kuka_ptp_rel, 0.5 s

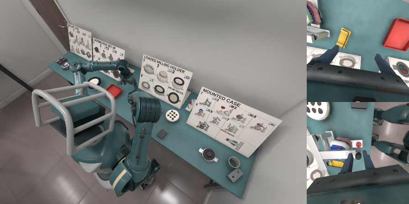R joints 145 -9 -125 110 -34 46 146, 306 58 142, 2 1 -100, -93 -36 -2, 30. L joints 117 65 -110 116 102 -90 59, 396 291 158, 0 0 -100, -18 98 0, 110. Torso joints 379. Base. Camera 122 -375 947, 31 46 -83, 72 -69 -11

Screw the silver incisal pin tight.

R: PTP_REL {A1 3.47, A2 6.86, A3 8.78, A4 4.46, A5 -1.16, A6 6.89, A7 -10.96}
R: GRIP(83.5)
